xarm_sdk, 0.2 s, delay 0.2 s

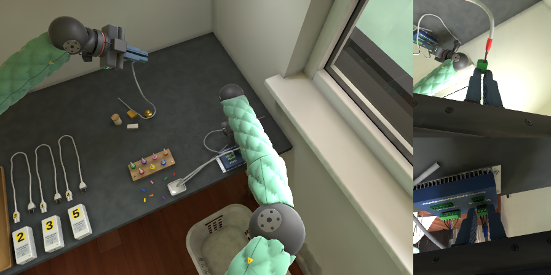R 932 -279 815, -51 -41 -75, 66 -75 -3, 19. L 983 78 1139, 50 -57 -65, 85 18 50, 6. Camera 469 -287 1722, 45 15 -88, 29 -96 -2
right.set_servo_cartesian([932.3, -278.8, 814.8, -177.6, 41.1, 42.6])
right.set_gripper_position(145)
left.set_servo_cartesian([982.8, 77.6, 1139.3, 142.7, 34.9, 78.2])
left.set_gripper_position(43)

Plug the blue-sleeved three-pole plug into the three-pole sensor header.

right.set_servo_cartesian([923.4, -286.3, 828.8, -179.9, 40.8, 41.6])
left.set_servo_cartesian([982.6, 77.6, 1139.5, 142.7, 34.8, 78.2])
left.set_gripper_position(0)
